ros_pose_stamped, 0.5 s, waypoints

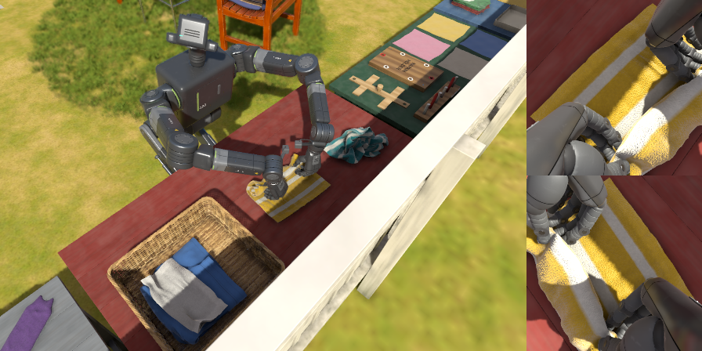R 535 -78 823, -65 0 -76, 72 34 -61, 3, tips 17 33 125, 20 53 126, 2 49 126, -12 47 122, -27 49 110. L 552 74 822, -64 0 -76, -72 34 61, 6, tips 18 -35 124, 23 -57 125, 5 -55 126, -13 -49 122, -27 -51 109. Base. Camera 1072 -704 1951, -41 45 -79, 72 69 2
right_pose: {position: {x: 0.5349, y: -0.0781, z: 0.8229}, orientation: {x: -0.538, y: -0.769, z: 0.196, w: 0.283}}
right_gripper: {position: 0.0030}
right_thumb: {thumb_x: 0.0165, thumb_y: 0.0331, thumb_z: 0.1255}
right_index: {index_x: 0.0202, index_y: 0.0532, index_z: 0.1262}
right_middle: {middle_x: 0.0017, middle_y: 0.0489, middle_z: 0.1258}
right_ring: {ring_x: -0.0120, ring_y: 0.0468, ring_z: 0.1218}
right_little: {little_x: -0.0274, little_y: 0.0487, little_z: 0.1096}
left_pose: {position: {x: 0.5522, y: 0.0737, z: 0.8223}, orientation: {x: 0.538, y: -0.770, z: -0.198, w: 0.280}}
left_gripper: {position: 0.0058}
left_thumb: {thumb_x: 0.0176, thumb_y: -0.0348, thumb_z: 0.1242}
left_index: {index_x: 0.0230, index_y: -0.0567, index_z: 0.1245}
left_middle: {middle_x: 0.0054, middle_y: -0.0546, middle_z: 0.1262}
left_ring: {ring_x: -0.0128, ring_y: -0.0493, ring_z: 0.1216}
left_little: {little_x: -0.0271, little_y: -0.0507, little_z: 0.1092}
base: {forward: 0.0000, left: 0.0000, turn_left: 0.000}

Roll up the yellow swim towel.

right_pose: {position: {x: 0.5398, y: -0.0785, z: 0.8178}, orientation: {x: -0.532, y: -0.758, z: 0.215, w: 0.310}}
right_gripper: {position: 0.0003}
right_thumb: {thumb_x: 0.0202, thumb_y: 0.0741, thumb_z: 0.1054}
right_index: {index_x: 0.0193, index_y: 0.0303, index_z: 0.1153}
right_middle: {middle_x: 0.0055, middle_y: 0.0369, middle_z: 0.1192}
right_ring: {ring_x: -0.0120, ring_y: 0.0470, ring_z: 0.1219}
right_little: {little_x: -0.0272, little_y: 0.0491, little_z: 0.1096}
left_pose: {position: {x: 0.5570, y: 0.0737, z: 0.8169}, orientation: {x: 0.531, y: -0.760, z: -0.218, w: 0.305}}
left_gripper: {position: 0.0000}
left_thumb: {thumb_x: 0.0197, thumb_y: -0.0701, thumb_z: 0.1065}
left_index: {index_x: 0.0201, index_y: -0.0396, index_z: 0.1169}
left_middle: {middle_x: 0.0049, middle_y: -0.0416, middle_z: 0.1196}
left_ring: {ring_x: -0.0127, ring_y: -0.0496, ring_z: 0.1216}
left_little: {little_x: -0.0270, little_y: -0.0507, little_z: 0.1092}
base: {forward: 0.0002, left: 0.0001, turn_left: 0.000}
